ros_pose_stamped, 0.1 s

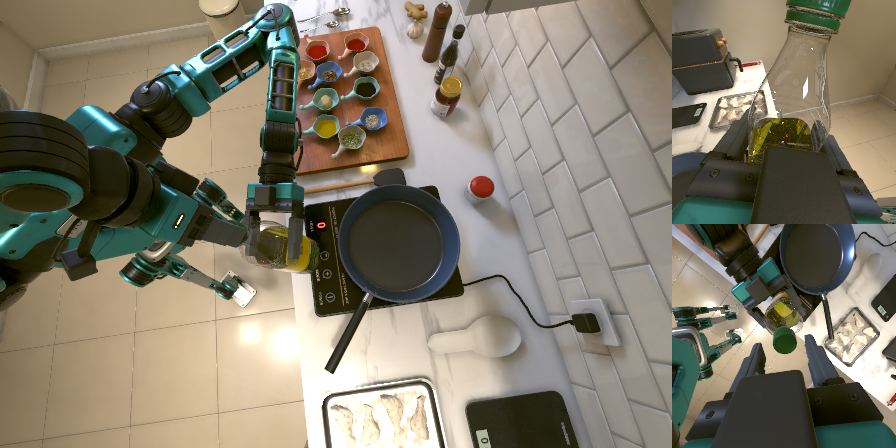R 393 113 412, 19 19 -96, 97 9 21, 56. L 426 132 263, 52 -82 -24, -85 -47 -25, 78. Camera 615 127 812, -22 20 -96, 80 60 -6
right_pose: {position: {x: 0.3930, y: 0.1132, z: 0.4117}, orientation: {x: 0.661, y: 0.738, z: 0.137, w: 0.007}}
right_gripper: {position: 0.0556}
left_pose: {position: {x: 0.4263, y: 0.1320, z: 0.2631}, orientation: {x: 0.635, y: -0.466, z: 0.575, w: 0.222}}
left_gripper: {position: 0.0778}

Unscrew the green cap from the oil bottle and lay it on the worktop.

right_pose: {position: {x: 0.3972, y: 0.1168, z: 0.3928}, orientation: {x: 0.661, y: 0.738, z: 0.134, w: 0.005}}
left_pose: {position: {x: 0.4259, y: 0.1321, z: 0.2645}, orientation: {x: 0.634, y: -0.466, z: 0.576, w: 0.220}}
left_gripper: {position: 0.0620}
